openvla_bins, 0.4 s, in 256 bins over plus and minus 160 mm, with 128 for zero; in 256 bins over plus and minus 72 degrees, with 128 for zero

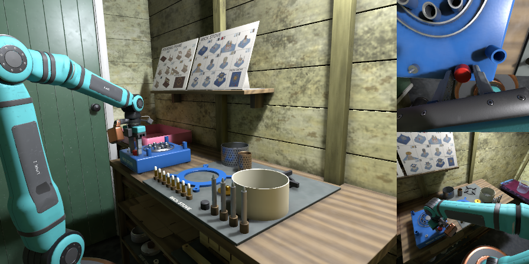R -293 90 1202, 4 98 18, 78 8 -62, 40. Camera 391, -4 -98 -18

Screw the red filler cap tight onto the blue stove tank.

128 128 128 128 128 128 61
